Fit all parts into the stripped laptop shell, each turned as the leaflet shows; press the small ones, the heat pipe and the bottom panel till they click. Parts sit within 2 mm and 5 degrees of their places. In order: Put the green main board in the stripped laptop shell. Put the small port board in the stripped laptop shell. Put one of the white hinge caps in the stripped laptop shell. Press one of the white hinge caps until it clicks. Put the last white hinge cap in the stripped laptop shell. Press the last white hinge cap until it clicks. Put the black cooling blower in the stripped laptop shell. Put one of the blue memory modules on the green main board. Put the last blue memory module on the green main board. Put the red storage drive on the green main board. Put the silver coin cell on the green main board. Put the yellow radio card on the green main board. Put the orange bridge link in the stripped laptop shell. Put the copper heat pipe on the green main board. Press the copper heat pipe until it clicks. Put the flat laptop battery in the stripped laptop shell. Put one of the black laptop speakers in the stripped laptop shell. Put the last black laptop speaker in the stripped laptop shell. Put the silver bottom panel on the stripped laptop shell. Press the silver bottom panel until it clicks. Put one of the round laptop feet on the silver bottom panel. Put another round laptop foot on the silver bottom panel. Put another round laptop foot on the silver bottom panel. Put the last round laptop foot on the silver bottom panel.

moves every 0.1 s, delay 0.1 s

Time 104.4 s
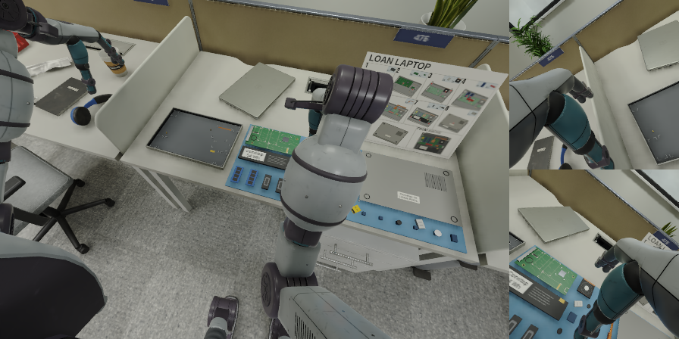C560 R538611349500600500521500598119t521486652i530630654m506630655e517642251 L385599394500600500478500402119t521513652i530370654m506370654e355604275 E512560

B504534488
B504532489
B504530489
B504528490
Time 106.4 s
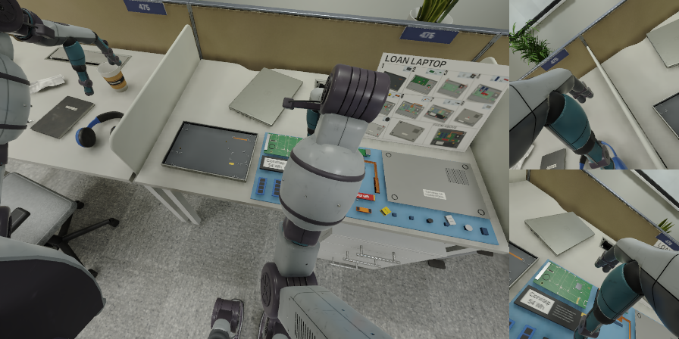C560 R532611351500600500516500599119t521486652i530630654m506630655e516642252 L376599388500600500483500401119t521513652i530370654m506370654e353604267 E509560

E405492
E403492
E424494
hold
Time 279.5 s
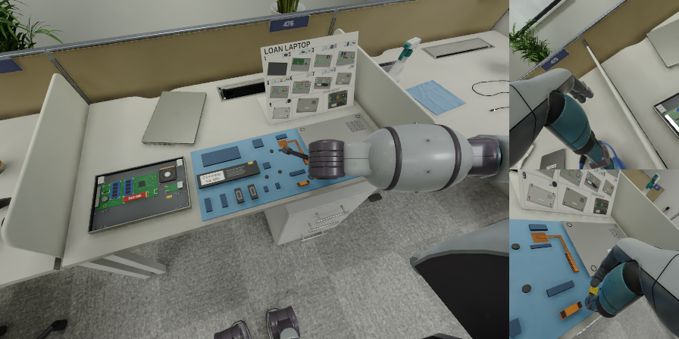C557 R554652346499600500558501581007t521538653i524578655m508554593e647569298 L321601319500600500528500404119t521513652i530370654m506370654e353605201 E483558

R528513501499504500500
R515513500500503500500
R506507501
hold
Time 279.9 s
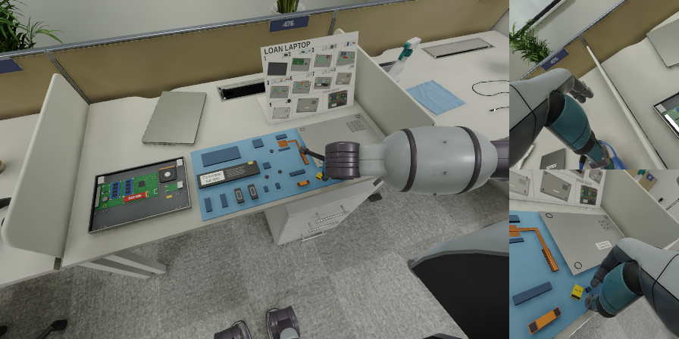C557 R562656346499600499562501578007t521538653i524578655m508554593e651566293 L321601319500600500528500404119t521513652i530370654m506370654e353605201 E483558

hold
hold
R499500500t500503500i500497500
R497501501t501507498i501492498m500500499
R496501503t500501500i500498500m501500500
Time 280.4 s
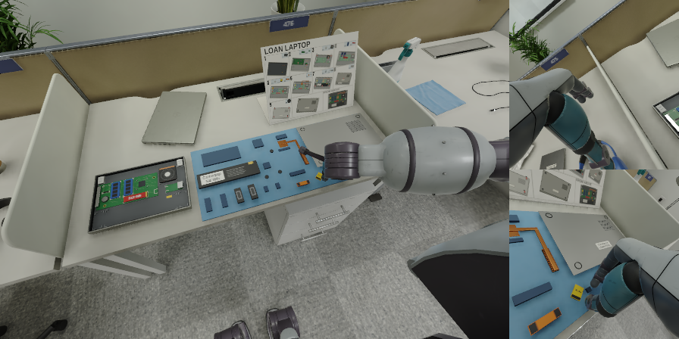C557 R562657347499600499562501578003t522541653i524574655m508554593e650566294 L321601319500600500528500404119t521513652i530370654m506370654e353605201 E483558

R496501504t500502499i500497499
R496501503t501511497i502489496m500500497
R495502503t500500501i500502501m499500500
R495503503t500503499i500497499m500500499
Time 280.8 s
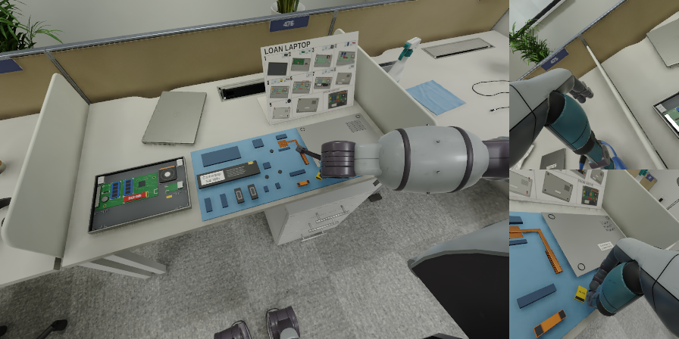C557 R560657348499600499562501578000t522548651i525567653m508554591e649568295 L321601319500600500528500404119t521513652i530370654m506370654e353605201 E483558

R496503503t499494502i499507502m500500502
R497503502
R497504502
R498505501
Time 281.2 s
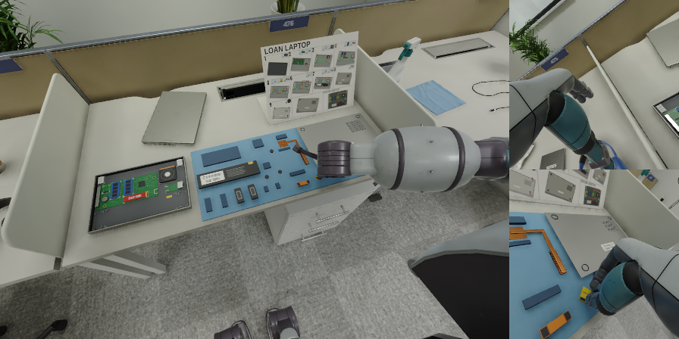C557 R559658349499600499562501578001t521542653i524574655m509554593e648570296 L321601319500600500528500404119t521513652i530370654m506370654e353605201 E483558

R499505500
R500505500
R500506500
R500505500
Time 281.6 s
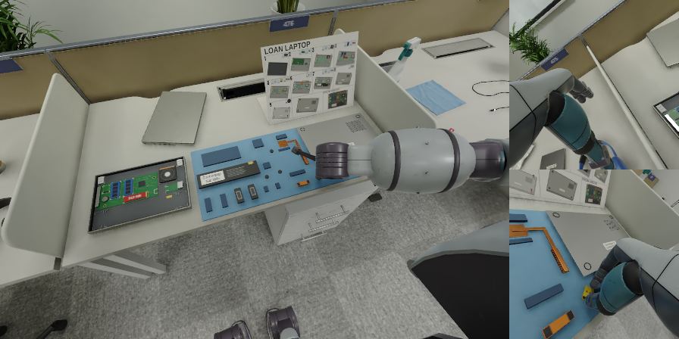C557 R558661349499600499562501578002t521542653i524574655m509554593e647571297 L321601319500600500528500404119t521513652i530370654m506370654e353605201 E483558

R500503500
R500502500
R500502500
R500502500
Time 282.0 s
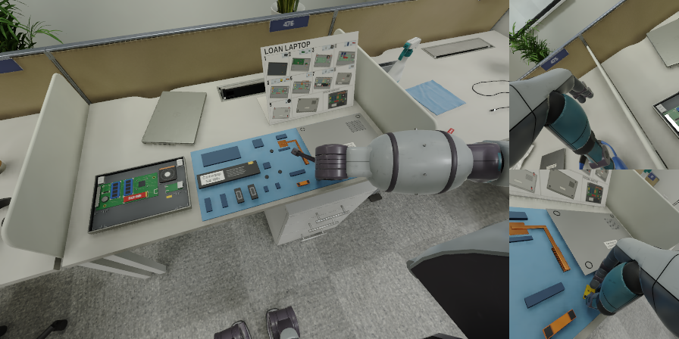C557 R558662349499600499562501578002t521542653i524574655m509554593e647572297 L321601319500600500528500404119t521513652i530370654m506370654e353605201 E483558

R500500500i499501500
hold
hold
Ri500501501
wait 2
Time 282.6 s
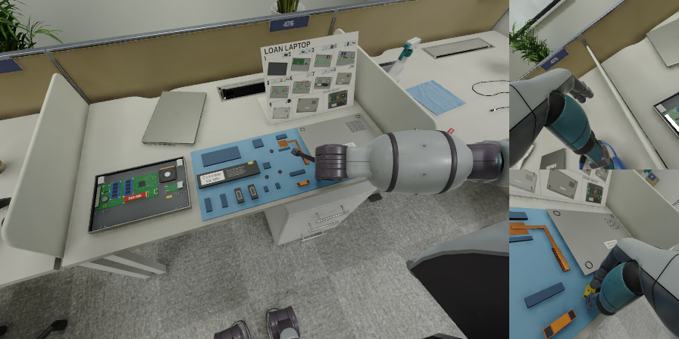C557 R558662349499600499562501578002t521542653i524574655m509554593e647572297 L321601319500600500528500404119t521513652i530370654m506370654e353605201 E483558

Rt500503500i500497500
Rt500505500i501494500
R500501500i501494500
Rt500504500i501493500
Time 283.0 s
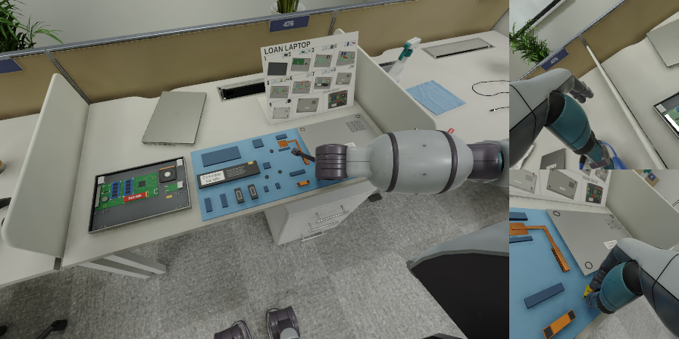C557 R558662349499600499562501578000t521545653i524571656m509554593e647572297 L321601319500600500528500404119t521513652i530370654m506370654e353605201 E483558

Rt500502499i500495498
Rt501506498i501493497m500500497
R500502500m500499496
Rt501507498i502491497m500499496
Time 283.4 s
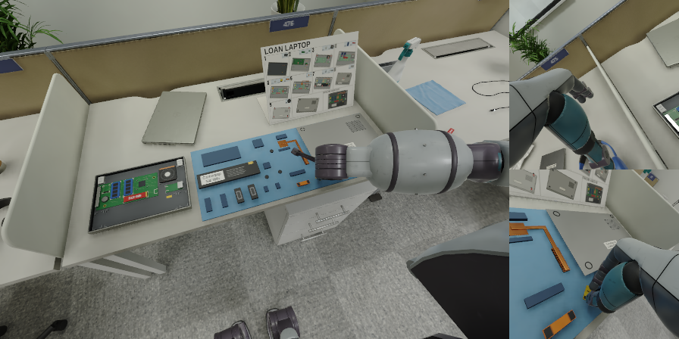C557 R558662349499600499562501578000t521545653i524571655m509554591e647572297 L321601319500600500528500404119t521513652i530370654m506370654e353605201 E483558

Rt501508498i502490497m500500496
Rt501509497i502489496m500500496
Rt501510497m500500496
Rt501511497i501488496m500500496
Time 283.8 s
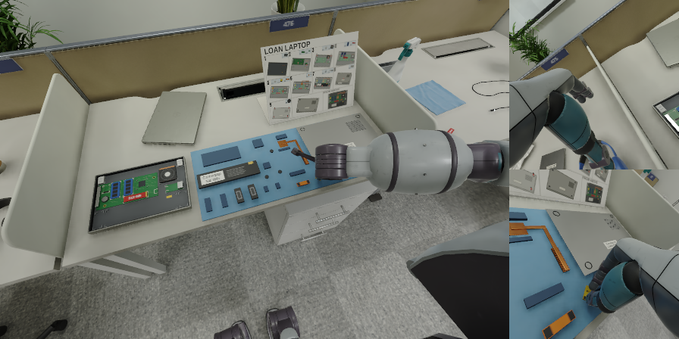C557 R558662349499600499562501578000t521544653i525570655m509554585e647572297 L321601319500600500528500404119t521513652i530370654m506370654e353605201 E483558

Rt501512496i501487496m500500496
hold
Rm500501497
R499496500
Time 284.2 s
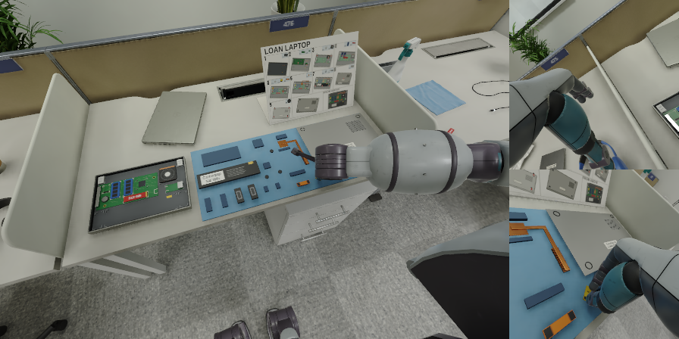C557 R558662349499600499562501578000t521544653i524570655m509554581e647572297 L321601319500600500528500404119t521513652i530370654m506370654e353605201 E483558

R498489499
R489484499500498500500t502509497m500501498
R475484498500496500500t501508498i501492497
R463488497500495500500t500497501i499502501m500499513
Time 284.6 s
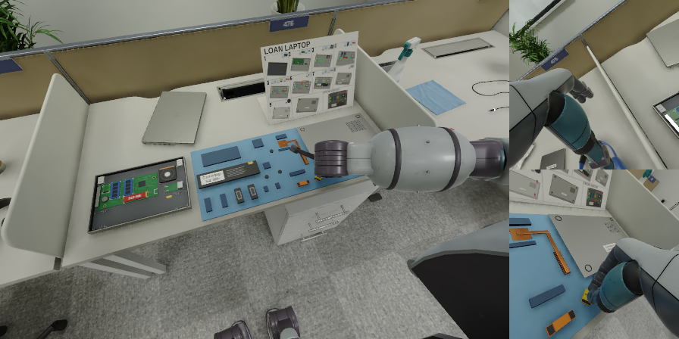C557 R553656349499600499560501580000t521549652i525564654m509556579e645572299 L321601319500600500528500404119t521513652i530370654m506370654e353605201 E483558

R472494498t500500501i500500501
R488498500t500502501
hold
Rt500501500i500498500
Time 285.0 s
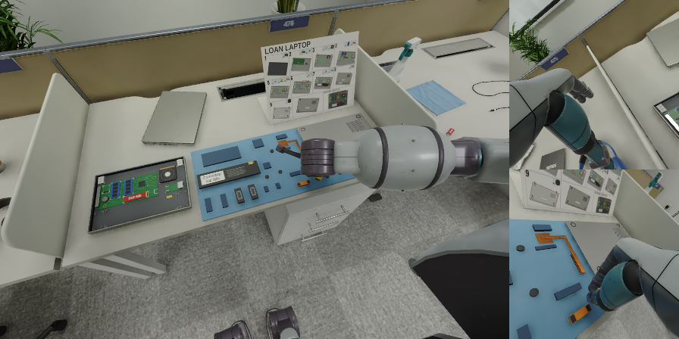C557 R546654348499600499558501582000t521549654i525566655m509554592e641577302 L321601319500600500528500404119t521513652i530370654m506370654e353605201 E483558

Rt501503499i501495499m500500498
Rt501504499m500500496
Ri501497499
Ri500497499m500500497
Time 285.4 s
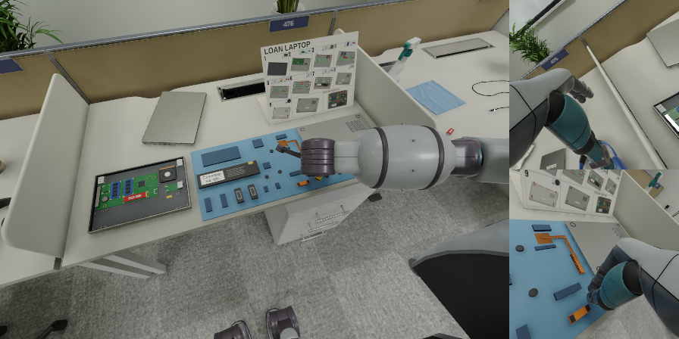C557 R546654348499600499558501582000t521549653i525565655m509554589e641577302 L321601319500600500528500404119t521513652i530370654m506370654e353605201 E483558

Rt501505499i500496499m500500498
R502497499t501503499i500497499m500500499
R504492497t501498500i500502500m500500502
R506488496t500494499i499510500m500500505
R506487495t501494499i499512500m500500505
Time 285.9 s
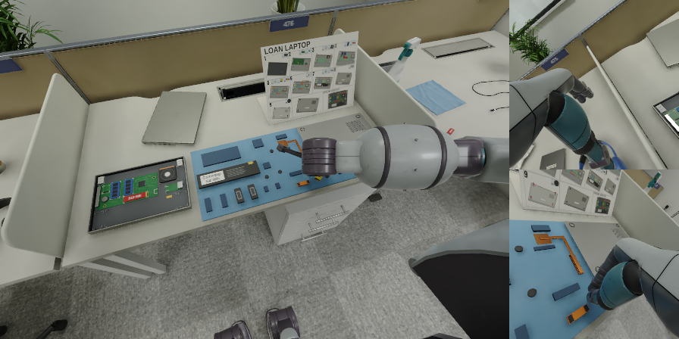C557 R547652348499600499558501582000t521547654i525564655m509554589e643575301 L321601319500600500528500404119t521513652i530370654m506370654e353605201 E483558

R506488495t500495500
R506488496i499504500
R505491497
hold
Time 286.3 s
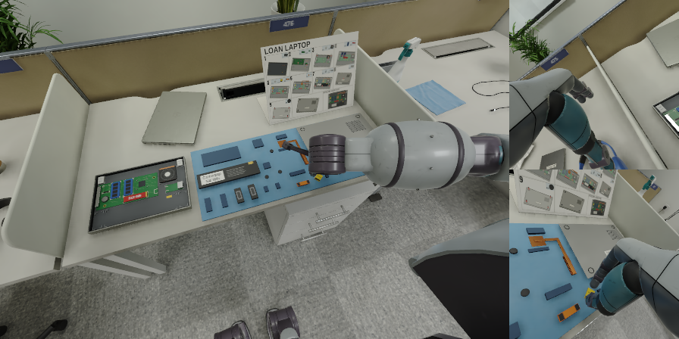C557 R550647346499600500558501582003t521541653i524575655m509554593e645571299 L321601319500600500528500404119t521513652i530370654m506370654e353605201 E483558

hold
R500500500
hold
R506503500501501500500
R515508499501503501500
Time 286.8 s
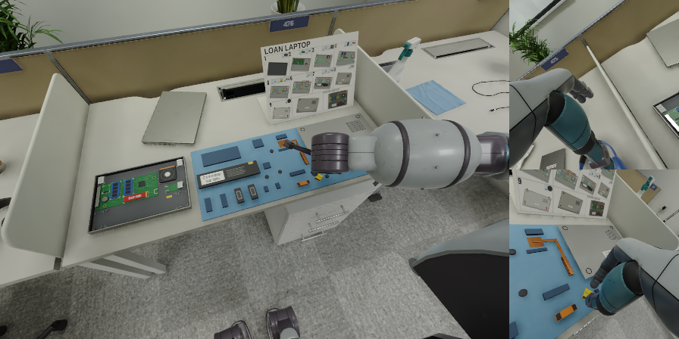C557 R551647345499600500558501581003t521541653i524575655m509554593e646571298 L321601319500600500528500404119t521513652i530370654m506370654e353605201 E483558

R522512498502504503500
R524515498503505504500
R520518498503505503500
R512518499502504502500
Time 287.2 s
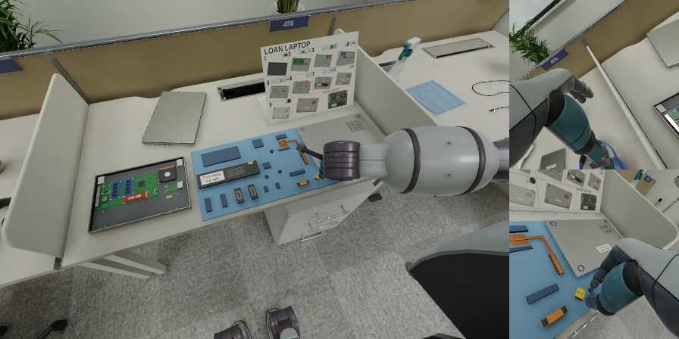C557 R560653345495600503564501577003t521541653i524575655m509554593e651567292 L321601319500600500528500404119t521513652i530370654m506370654e353605201 E483558

R505513500
hold
hold
hold
